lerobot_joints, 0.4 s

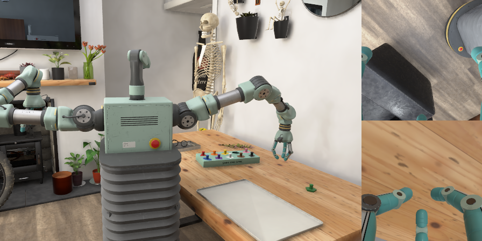R joints 18 116 -79 69 -51 63 87, 102 -779 106, 0 0 -100, 97 23 0, 31, tips 0 -24 147, 20 12 147, -21 12 147. L joints 157 89 -123 122 -145 165 -128, 276 458 287, 0 0 -100, 0 -100 0, 142, tips 0 82 147, 71 -41 147, -71 -41 147. Torso joints 306. Base. Camera -1198 114 609, 95 -24 -21, -24 -97 2
{"right_j1.pos": 17.6, "right_j2.pos": 115.5, "right_j3.pos": -79.2, "right_j4.pos": 69.1, "right_j5.pos": -51.4, "right_j6.pos": 63.2, "right_j7.pos": 86.6, "right_grip.pos": 22, "right_thumb_x.pos": 0.0, "right_thumb_y.pos": -23.5, "right_thumb_z.pos": 146.8, "right_index_x.pos": 20.0, "right_index_y.pos": 11.6, "right_index_z.pos": 146.7, "right_middle_x.pos": -20.9, "right_middle_y.pos": 12.0, "right_middle_z.pos": 146.7, "left_j1.pos": 157.2, "left_j2.pos": 89.1, "left_j3.pos": -122.8, "left_j4.pos": 121.5, "left_j5.pos": -144.6, "left_j6.pos": 164.8, "left_j7.pos": -127.7, "left_grip.pos": 100, "left_thumb_x.pos": 0.0, "left_thumb_y.pos": 82.0, "left_thumb_z.pos": 146.6, "left_index_x.pos": 71.1, "left_index_y.pos": -41.0, "left_index_z.pos": 146.5, "left_middle_x.pos": -71.1, "left_middle_y.pos": -41.0, "left_middle_z.pos": 146.5, "t1.pos": 306.4, "forward.pos": 0.0, "left.pos": 0.0, "turn_left.pos": 0.0}

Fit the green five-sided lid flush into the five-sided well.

{"right_j1.pos": 35.8, "right_j2.pos": 116.8, "right_j3.pos": -102.2, "right_j4.pos": 60.2, "right_j5.pos": -48.6, "right_j6.pos": 67.1, "right_j7.pos": 44.9, "right_grip.pos": 22, "right_thumb_x.pos": 0.0, "right_thumb_y.pos": -23.5, "right_thumb_z.pos": 146.8, "right_index_x.pos": 20.5, "right_index_y.pos": 12.2, "right_index_z.pos": 146.3, "right_middle_x.pos": -21.3, "right_middle_y.pos": 12.2, "right_middle_z.pos": 146.7, "left_j1.pos": 157.1, "left_j2.pos": 89.0, "left_j3.pos": -122.8, "left_j4.pos": 121.5, "left_j5.pos": -144.5, "left_j6.pos": 164.7, "left_j7.pos": -127.6, "left_grip.pos": 100, "left_thumb_x.pos": 0.0, "left_thumb_y.pos": 82.0, "left_thumb_z.pos": 146.6, "left_index_x.pos": 71.1, "left_index_y.pos": -41.0, "left_index_z.pos": 146.5, "left_middle_x.pos": -71.1, "left_middle_y.pos": -41.0, "left_middle_z.pos": 146.5, "t1.pos": 306.4, "forward.pos": 0.0, "left.pos": 0.0, "turn_left.pos": 0.0}
